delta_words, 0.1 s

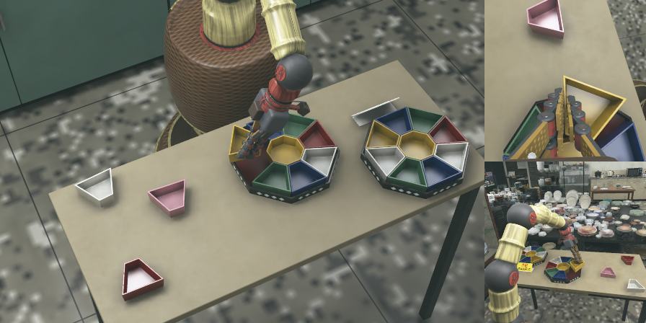R -1 1542 1238, -39 92 -7, -28 -5 96, 3. Camera 2439, -1 79 62, 100 1 0

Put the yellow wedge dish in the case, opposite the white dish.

R right 9 down 8 away 35 tipaway 1 cw 10 close 3
